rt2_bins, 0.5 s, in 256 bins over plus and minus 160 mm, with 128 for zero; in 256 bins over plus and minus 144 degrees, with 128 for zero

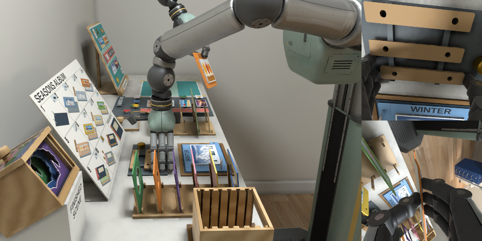R 447 -56 269, -48 34 -81, -80 21 56, 0, tips 0 -8 144, 23 5 146, 0 6 146, -23 6 147. L 595 200 17, 0 1 -100, -3 -100 -1, 125, tips 0 70 145, 23 -72 146, 0 -72 146, -23 -71 147. Base. Camera 628 1124 471, -9 -93 -35, -100 9 1

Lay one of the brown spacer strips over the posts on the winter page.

0 136 150 104 138 149 119 255 128 128 128 128 128 128 128 128 128 128 128 128 128 128 128 128 128 128 44 128 128 129 128 132 128 128 133 128 128 132 128 128 128 128
